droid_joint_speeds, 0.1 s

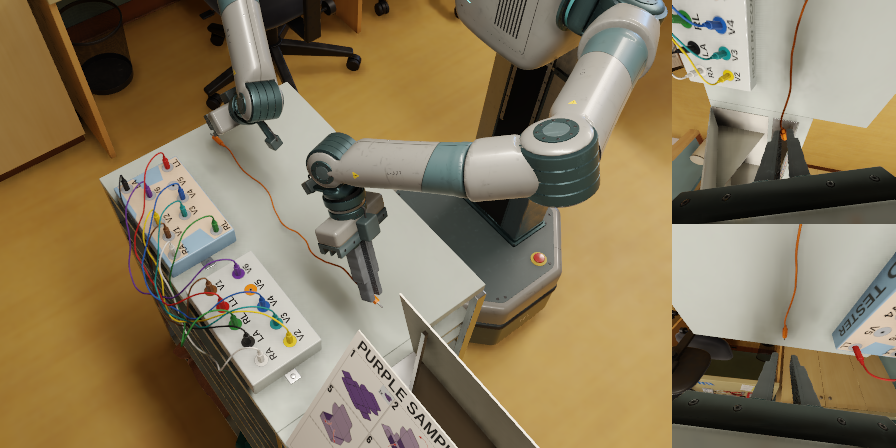R joints 99 18 -125 92 81 -96 -19, 642 -260 91, 7 -66 -75, 100 5 4, 22. L joints 104 29 -118 94 86 -92 -9, 654 288 149, 5 47 -88, -95 -26 -19, 11. Torso joints 739. Base. Camera 1055 734 1241, -33 -45 -83, -81 59 0

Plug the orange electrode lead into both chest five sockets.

[-0.15, -0.09, -0.11, -0.09, -0.11, 0.08, -0.04, 0.83, 0.00, 0.00, 0.00, 0.01, 0.00, 0.00, 0.01, 1.00, -0.001, 0.000, 0.000, 0.00]
